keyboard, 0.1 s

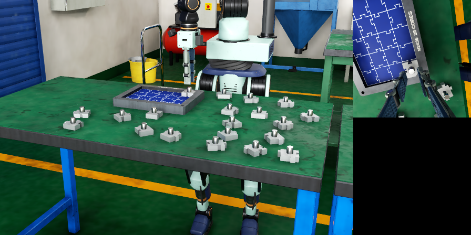R 47 391 1579, 1 100 0, 37 0 93, 28. Base. Camera 480, 0 33 94, 100 0 0

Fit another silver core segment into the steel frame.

B 3 -7 -0.1
